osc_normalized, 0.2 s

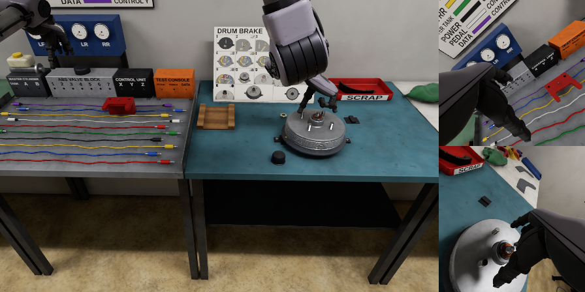R 246 -521 121, -7 1 -100, -1 -100 -1, 70, tips 15 -12 123, 26 104 125, 5 43 79, -11 40 66, -27 38 59. L 335 328 260, 0 0 -100, -100 0 0, 96, tips 15 12 123, 26 -105 124, 5 -106 125, -16 -106 122, -40 -102 103. Base. Camera -586 -227 635, 78 3 -63, 3 -100 -1

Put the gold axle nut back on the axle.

[0.000, 0.000, 0.025, 0.000, 0.000, 0.000, -0.44, 0.000, 0.023, 0.002, -0.001, -0.007, 0.002, 0.000, 0.005, -0.013, 0.000, 0.000, 0.000, 0.000, 0.000, 0.000, 0.000, 0.000, 0.000, 0.000, 0.000, 0.000, -1.00, 0.000, 0.000, 0.000, 0.000, 0.000, 0.000, 0.000, 0.000, 0.000, 0.000, 0.000, 0.000, 0.000, 0.000, 0.000, 0.000, 0.000, 0.000]
